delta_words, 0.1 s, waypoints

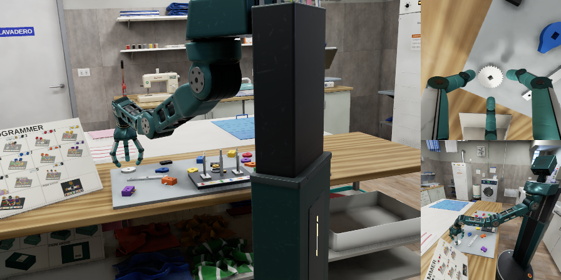R -354 418 1447, 0 100 0, 26 0 -97, 66, tips 0 -41 152, 36 21 153, -36 21 153. Base. Camera 473, -1 23 97, 100 5 0

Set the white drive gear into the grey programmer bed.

R down 23 away 1 tipaway 0 open 1t500500500i500500500m500500500 B500500500
